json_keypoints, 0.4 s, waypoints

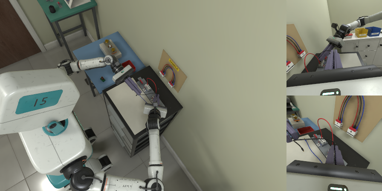R 616 -34 58, 61 62 -49, 71 -70 0, 5. L 511 21 135, 18 -96 -22, -98 -18 0, 3. Base. Camera 191 -350 1128, 30 31 -90, 83 -56 8
{"right": {"points": [542.8, -108.1, 117.6, 607.6, -25.4, 58.4, 625.1, -42.8, 58.4]}, "left": {"points": [489.5, 136.0, 161.0, 499.5, 18.8, 134.5, 522.0, 22.9, 134.6]}, "base": [0.0, 0.0, 0.000]}

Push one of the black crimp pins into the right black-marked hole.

{"right": {"points": [544.1, -107.8, 110.5, 609.1, -27.9, 48.1, 623.3, -42.0, 48.1]}, "left": {"points": [490.4, 135.1, 162.5, 498.6, 17.9, 135.0, 524.4, 22.6, 134.9]}, "base": [-0.1, 0.0, 0.000]}
